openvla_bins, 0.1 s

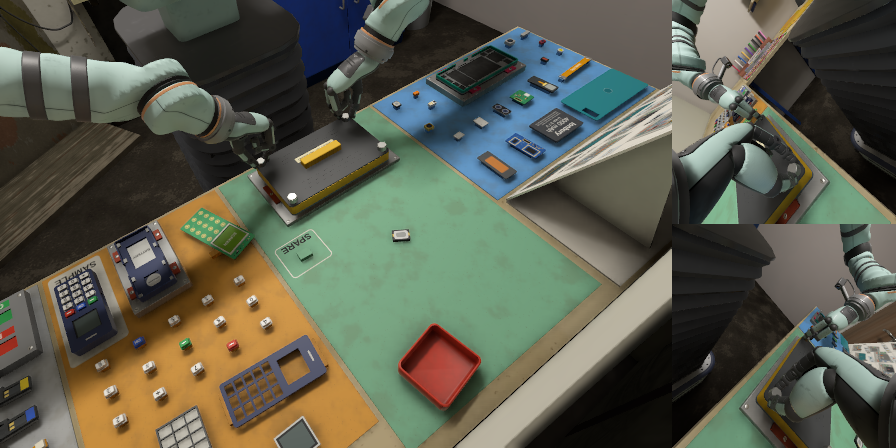R -127 -109 665, 7 60 80, 78 -53 32, 3, tips 12 28 104, 14 49 105, 6 38 53. L 18 -198 714, 9 59 80, 87 -44 22, 1, tips 9 -29 104, 21 -47 106, 6 -38 53. Base. Camera 500, -9 -59 -80

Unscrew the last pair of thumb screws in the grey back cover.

128 128 128 126 106 98 0 128 128 128 128 128 128 128 128 128 128 128 128 125 107 98 0 128 128 128 128 128 128 128 128 128 128 128 128
